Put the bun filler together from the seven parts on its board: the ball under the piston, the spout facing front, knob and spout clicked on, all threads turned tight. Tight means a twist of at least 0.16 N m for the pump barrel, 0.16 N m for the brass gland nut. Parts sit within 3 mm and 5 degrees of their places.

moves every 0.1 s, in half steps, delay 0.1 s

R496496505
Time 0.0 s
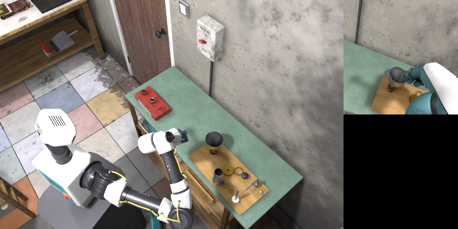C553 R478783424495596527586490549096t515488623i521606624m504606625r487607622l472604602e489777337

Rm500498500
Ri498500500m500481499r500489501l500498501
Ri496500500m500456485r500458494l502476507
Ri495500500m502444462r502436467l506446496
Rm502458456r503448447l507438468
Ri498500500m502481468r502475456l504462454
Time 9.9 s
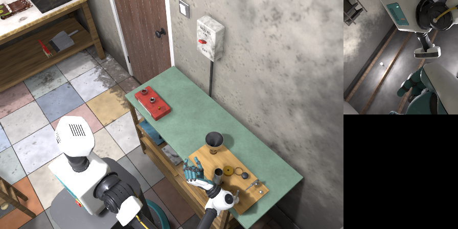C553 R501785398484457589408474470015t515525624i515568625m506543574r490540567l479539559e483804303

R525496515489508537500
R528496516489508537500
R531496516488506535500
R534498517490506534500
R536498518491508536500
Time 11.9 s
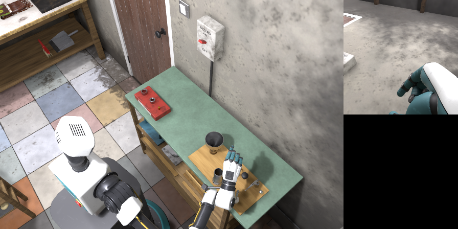C553 R549792413532510594498401511015t515525624i515568625m506543574r490540567l479539559e483809306

R516504504495504510500
R505500501
hold
R498496501500500500500
hold
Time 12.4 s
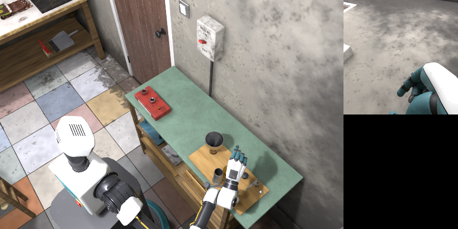C553 R552794414534515593506401514015t515525624i515568625m506543574r490540567l479539559e483809307

hold
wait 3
R495496499
hold
hold
R497496499
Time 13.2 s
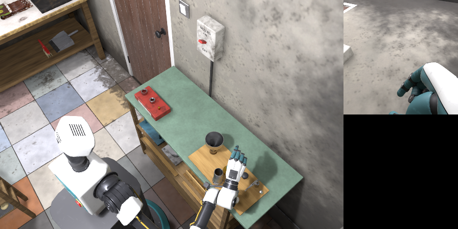C553 R552794414533515593505401514015t515525624i515568625m506543574r490540567l479539559e484808306

hold
hold
R513502502498502508500
R527508502494504518500
R543514502491506528500
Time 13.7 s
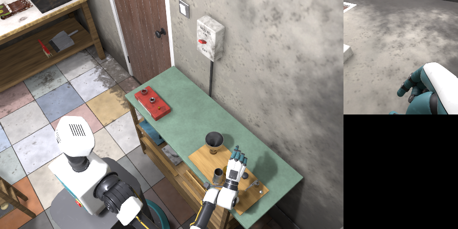C553 R553794414534516593507401514015t515525624i515568625m506543574r490540567l479539559e484808307

R552518501488508535500
R558524500488510538500
R556526496487510536500
R546524495489510532500e516484504
R538520493490508527500e516472500
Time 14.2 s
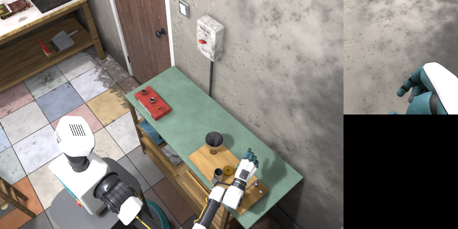C553 R566801413532533589536409521015t515525624i515568625m506543574r490540567l479539559e486808309

R531516493490508522500e520466498
R526516493491506520500e517466497
R516508495495504515500e514464496
R513512494495504515500e514470496
R511508496496504512500e511468498
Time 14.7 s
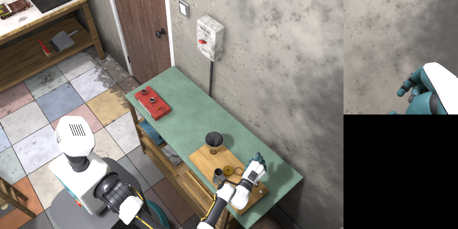C553 R575807411529545584554420524015t515525624i515568625m506543574r490540567l479539559e491800309

R506502499496502509500e507476500
R501500502499502505500
hold
R498496504498500501500
hold
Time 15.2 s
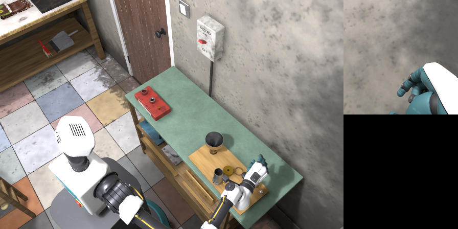C553 R577809410528548583560424524015t515525624i515568625m506543574r490540567l479539559e492795309

hold
hold
hold
R499496503
R504502500500498504500
R510510497500494512500
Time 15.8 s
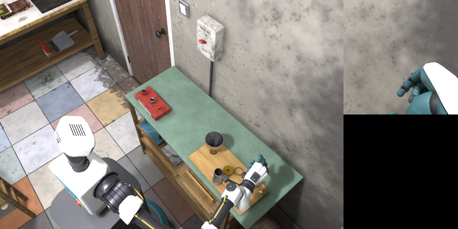C553 R577809410527549583560424525015t515525624i515568625m506543574r490540567l479539559e493795309

R515524491495492519500
R520534486492494526500
R520540486491496528500
R517540485491500528500
R511530487493502523500
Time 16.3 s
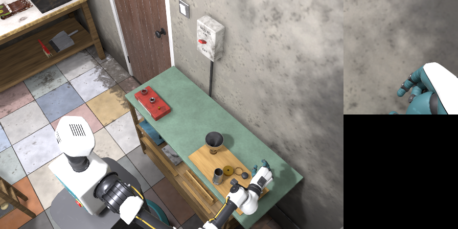C553 R581817407512556582572439531015t515525624i515568625m506543574r490540567l479539559e492801313

R507520489495502515500
R501508495497502507500
hold
R497496502
hold
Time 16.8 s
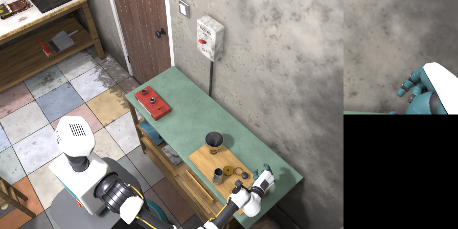C553 R583822404508560580578447532015t515525624i515568625m506543574r490540567l479539559e492804315

hold
R500506493497502507500
R506518482494506513500
R512534469492510521500
R516544460490514527500
R516552460490516530500
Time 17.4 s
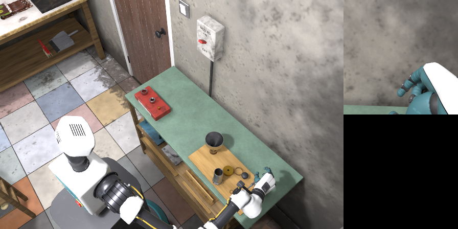C553 R585826401506563577584455531015t515525624i515568625m506543574r490540567l479539559e492805315

R513554464488516531500
R511558472487516529500
R510562478487516529500
R506566487489516528500
R503568493490514530500
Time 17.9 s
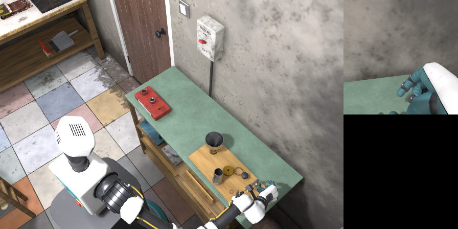C553 R588842392498571571596481522015t515525624i515568625m506543574r490540567l479539559e492810320

R499556498491512524500
R497540502493508516500
R496518500495504508500
hold
hold
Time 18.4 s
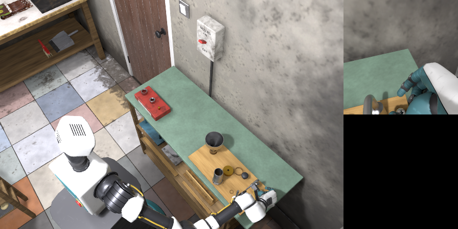C553 R589855391490574567599500514015t515525624i515568625m506543574r490540567l479539559e492816329

hold
R497496499
R497498499
R499512498
R498524497499502498500
R496532498
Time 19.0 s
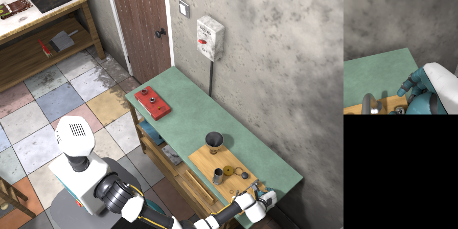C553 R589856391491574566599500514015t515525624i515568625m506543574r490540567l479539559e492816330

R495528499
R496522500
R497514499
hold
hold
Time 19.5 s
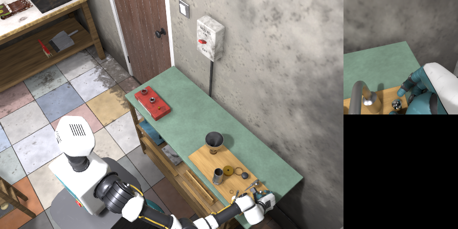C553 R589864390491574566599500513015t515525624i515568625m506543574r490540567l479539559e491818333

hold
Rt500505500i500496500
hold
Rt500505500i500496500
Rt500505500i500495500
Rt500505500
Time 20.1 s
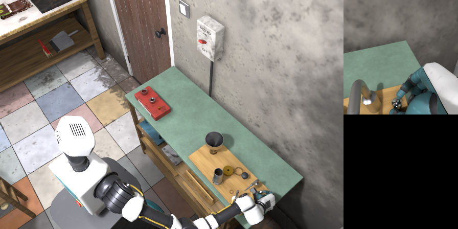C553 R589864390491575566599500513009t515530624i516565625m506543574r490540567l479539559e491818333

Rt500501500i500499500
Rt500504498i500496498m500500498r500500498l500500499
Rm500500497r500500497l501501498
Rt500506499i500494499m500500497l501500497
R496496500m500500497r500500497l501500498
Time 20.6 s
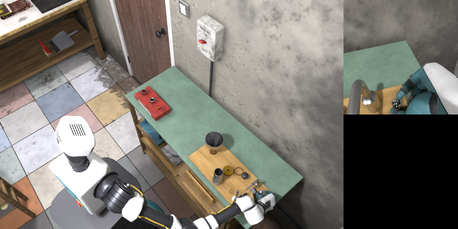C553 R589864390491575566599500513007t515531624i515563625m506543573r490540565l479539558e491818333

Ri501495499m500500497r500500497l500501498
hold
hold
R496488500
R496476500500498500500
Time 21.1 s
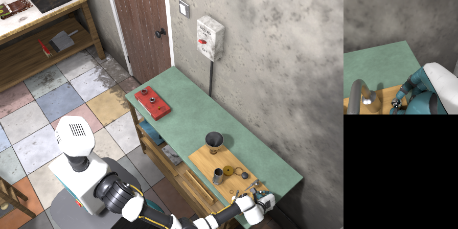C553 R589864390492575566599500513006t515532625i516563625m506543569r490540561l479540555e491818333

R496454500
R496434500t501506498m500500499r500501499
R495414499
R496402500
R497392499
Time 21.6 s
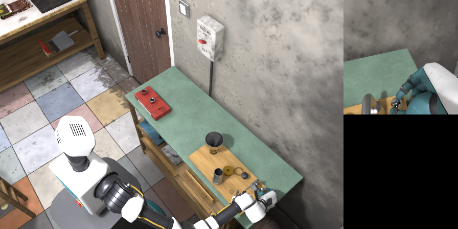C553 R589853390491575566599500514006t515532625i516563625m506543568r490541561l479540555e492814327

R498392501
R496394500
R496398500
R496414500
R496440500
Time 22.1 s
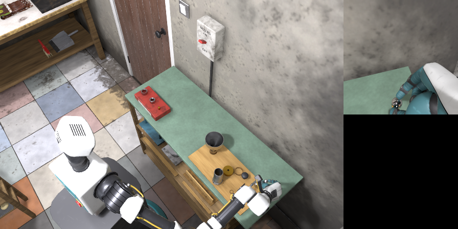C553 R589827390491575566599500513006t515532624i516563625m506543568r490541561l479540555e495803320

R497466502
hold
R497496499
hold
hold
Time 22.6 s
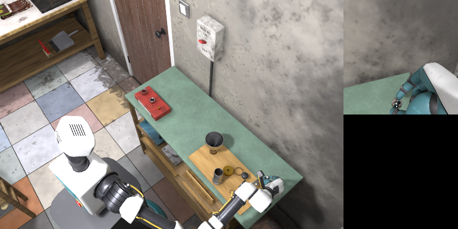C553 R589819390491575566599500514006t515532624i516563625m506543568r490541561l479540555e497800319

B500502501
B501509502
B503519505
B504529508
B506539512
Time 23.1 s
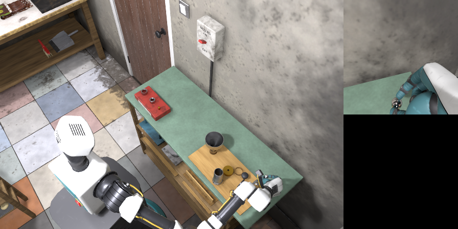C553 R587820393490574566599500514006t515532624i516563625m506543568r490541561l479540555e495800322

B507548514
B508555516
B508562517
B508566519
B509570520
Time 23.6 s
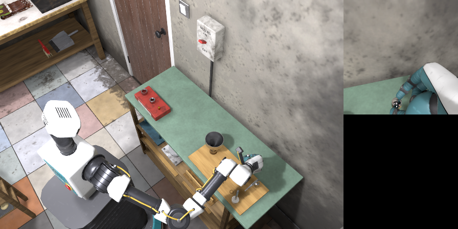C553 R568819423487575565598500519006t515532624i516563625m506543568r490541561l479540555e480800346

R496494500 B509572521
B510572521
B509572521
B509569520
B508565518
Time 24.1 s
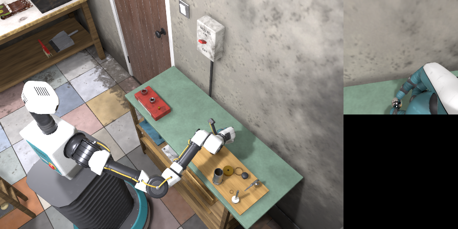C553 R540819463482575564596500527006t515532624i516563625m506543568r490541561l479540555e458800380

B508559517
B507552515
B506544513
B505535510
B504525507
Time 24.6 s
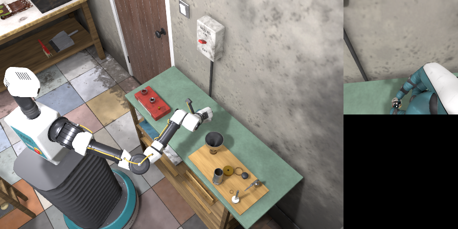C553 R515819493479575563595500532006t515532624i516563625m506543568r490541561l479540555e438800405

B502514504
hold
hold
hold
hold
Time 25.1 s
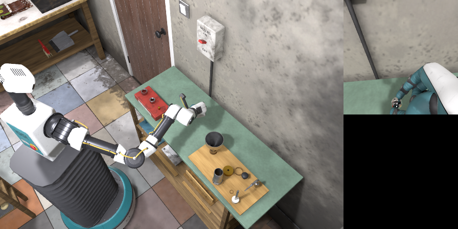C553 R509819499478574563594500533006t515532624i516563625m506543568r490541561l479540555e433800412

hold
hold
hold
hold
R475504513
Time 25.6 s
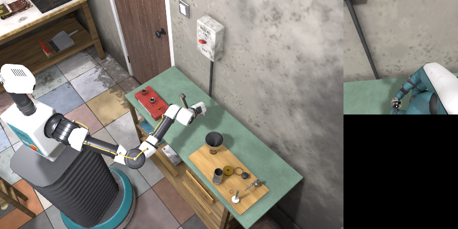C553 R508819500478575563594500533006t515532624i516563625m506543568r490541561l479540555e433800411

R449514528
R425522545500498500500
R409528555
R402532562500496500500
R401532560
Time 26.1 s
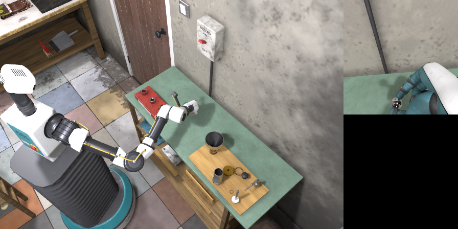C553 R496824508477575563594500534006t515532624i516563625m506543568r490541561l479540555e430805409

R403532561500496500500
R403532561
R403532561
R401532560501496502500
R401532560
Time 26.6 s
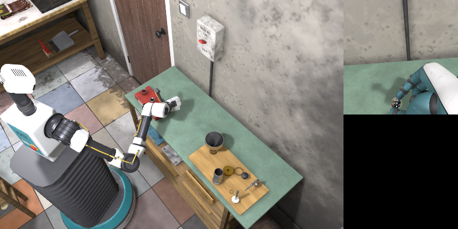C553 R472833523476575562593500536006t515532624i516563625m506543568r490541561l479540555e418825420

R403532561502496499500
R403532561
R409532558500498500500
R430532542
R456532524500498500500
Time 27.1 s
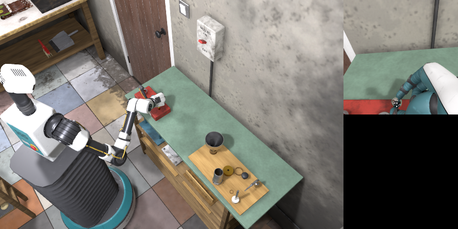C553 R448842539475574562592500538006t515532624i516563625m506543568r490541561l479540555e395843440

R480524510
hold
hold
hold
hold
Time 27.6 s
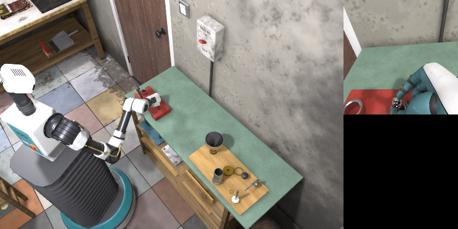C553 R443847542474574562592500539006t515532624i516563625m506543568r490541561l479540555e387846444

R496506498
R498516497
R500516496
hold
hold
R497498499
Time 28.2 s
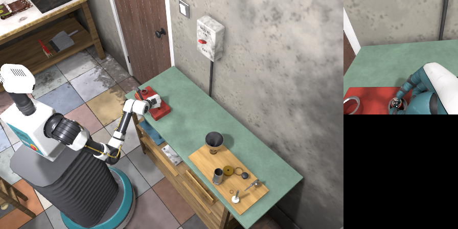C553 R443850542474574562592500539006t516532624i516563625m506543568r490541561l479540555e387846442

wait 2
Rt501505499i500495499
Rt501500500i500502501m500500504
Rt500486502i500513502m499502522r500500501
Rt500473502i502528502m498520546r500500502l500499501
Rt499461499i504533500m498551551r500500503l500499503
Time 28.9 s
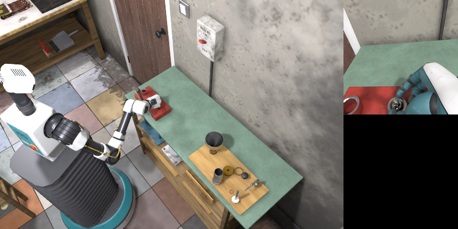C553 R443850541474574562592500539016t516525626i516571627m506543582r490541561l479540555e387846442

Rt499469497i507528497m499553534r499501503l500498503
Rt499481496i506516496m502538511r500500502
Rt500492498i504509498m502519500r500500502l500500502
R497496499m502512500
Ri501503499r500499501
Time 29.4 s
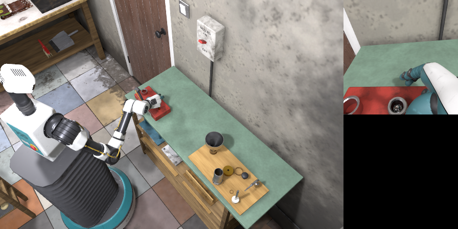C553 R443850541474574562592500539096t515488623i523604625m506601625r490541565l478539559e387846442

R499492498t500505501i501494501m500492500r500499501
R500474493t500511501i500485501
R509452483497502499500t500515501m500489500
R527442463496512500500t500513501i500489500m500490500
R549446445492522502500t500504501i500501500m500496500r500500499l501500499
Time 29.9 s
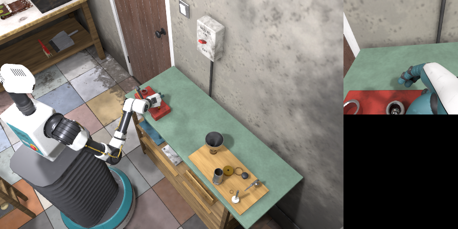C553 R444844539475575561593500538077t515501624i523591625m506594626r490540566l478539560e389845442

R564456431489532504500t500504500i500497500m500497500r499500500l501500500
R571462424484536505500i500499500r500500499
R575466422484538505500t500504500i500497500m500499500r500501498l500500498
R576466424484536505500t500501500m500497500r500500501l500500501
R576468424484536505500t500502500i500499500m500498500r500500501l500500499
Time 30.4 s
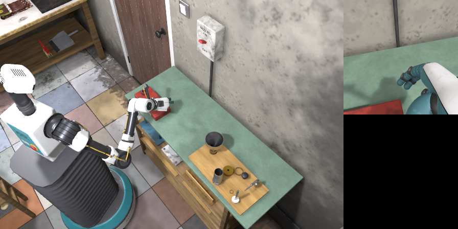C553 R462835521489580558599507509067t515507625i523588626m506590625r490540565l479539559e405838432

R576468424483538503500t500498500i500501500m500500499l500500501
R576468424483538503500t500503500i500498500m500498500r500500499l500500499
R576466424484536505500t500499500i500501500m500499500r500501500l500500501
R576470421484536505500t500503500i500499500m500497500r500500499l500500499
R577472419484534505500t499498500m500501500r500500501l500500501
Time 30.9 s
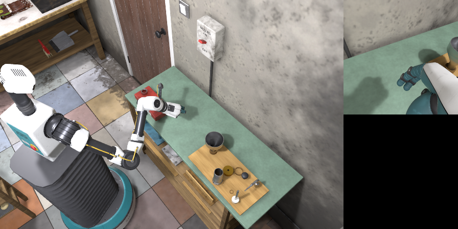C553 R482828501502588548597510476064t516508625i523587626m506587625r490540566l478539559e419824423

R573478416484532505500m500501500
R572480414484530505500
R570484411484528505500
R567486410485526507500
R566490409485522507500
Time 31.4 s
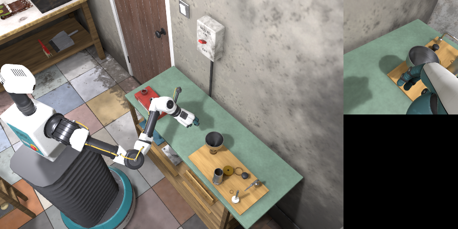C553 R502824478509593534586510450066t515506625i523587626m506587625r490540566l478539560e428811416

R565494410487520506500
R565494407487520506500
R563496406485520507500
R560498406485518507500
R557500405484516505500
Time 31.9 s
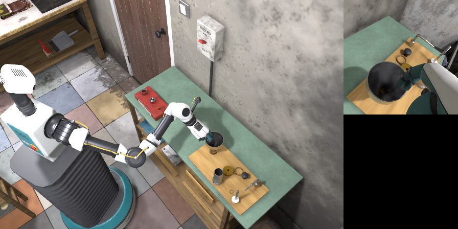C553 R519824454507597522575509435066t515506625i523587626m506588625r490540566l478539560e433802415

R550504405484510505500
R541508405484504505500
R534512405485498502500
R527516405485492502500
R518518405485488502500
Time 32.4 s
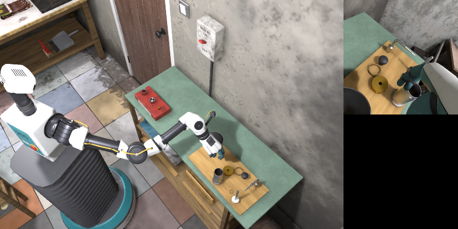C553 R531826429503600509572504430066t515506625i523587626m506588625r490540566l478539560e435798418

R512520408488484503500
R508516420489486502500
R502512438491488501500
R499506468
R496498489
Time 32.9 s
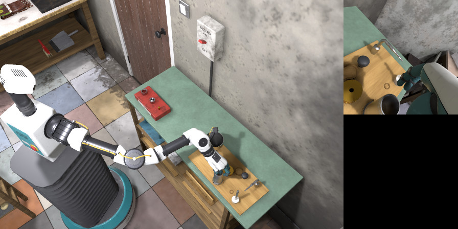C553 R534832409500600500579500439066t515506625i523587626m506588625r490540566l478539560e434793407

hold
hold
hold
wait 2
R490498499
hold
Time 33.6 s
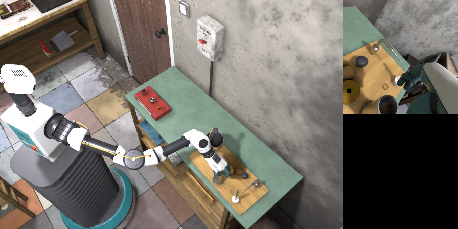C553 R534832409500600500579500439066t515506625i523587626m506588625r490540566l478539560e434792406

hold
hold
R494518501501498502500
R494538501
R494548501
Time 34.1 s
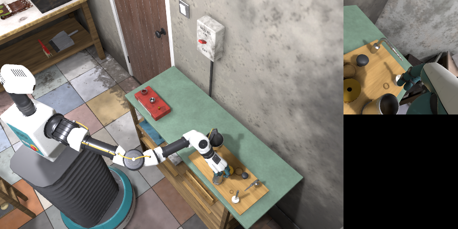C553 R534835409500600500580501440066t515506625i523587626m506588625r490540566l478539560e434792406

R496540500
R494524501
hold
hold
hold
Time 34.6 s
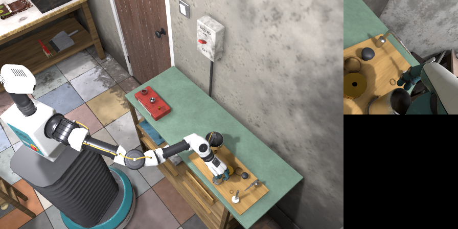C553 R534842410500600500580501440066t515506625i523587626m506588625r490540566l478539560e433797409

hold
hold
R495494499
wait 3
Rt500503500i500496500m500495500
hold
Ri500496500m500495500
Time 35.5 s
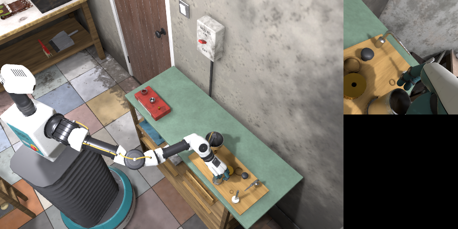C553 R534842409500600500580500440065t515506625i523586626m506587625r490540566l478539560e433797409

Rt500502500i500496500m500495500
Rt500502500i500495500m500495500
Rt500503500m500495500
Ri500495500m500495500
Rt500503500i500495500m500495500
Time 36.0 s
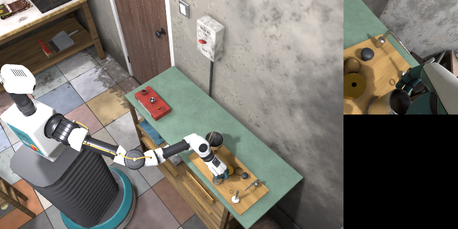C553 R534842409500600500580500440053t515510625i523579626m506578625r490540566l478539560e433797409

Rt500504500i500494500m500495500
Ri500494500m500499500
Rt500505500i500500499m500501500
Rt500505500i500501500
Rt500506500
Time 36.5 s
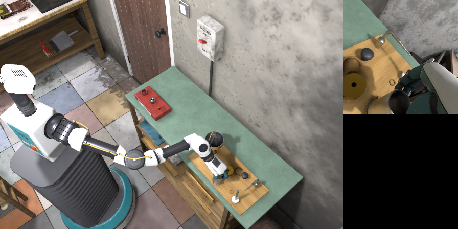C553 R534842409500600500580500440043t515515625i524573626m506574625r490540566l478539560e433797409

Rt500506500
Rt500502500m500499500
Rt501509498i500494499m500495499r500500499l501500499
Rt501517496i499490498m500491497r500500497l501500497
Rt502522494i499487497m500489496
Rm500490497r500500497l501500497
Rt502522495m500489498r500500497l501501497
